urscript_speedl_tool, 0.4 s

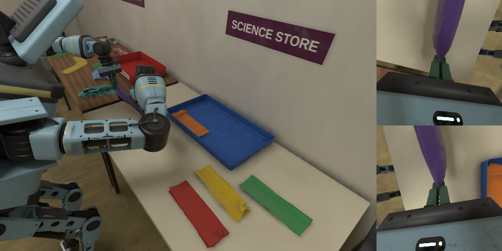R -213 562 858, -23 94 26, 74 -1 67, 4. L -388 563 1052, 23 94 -26, -75 0 -67, 3. Base. Camera 714, 1 62 79, 100 -2 0

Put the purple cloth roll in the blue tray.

speedl(in_tool([0.000, 0.000, 0.000, 0.00, 0.00, 0.00]), a=5) # right
rq_move(255) # right
speedl(in_tool([0.000, 0.000, 0.000, 0.00, 0.00, 0.00]), a=5) # left
rq_move(255) # left
set_base([0.023, -0.037, 0.000])
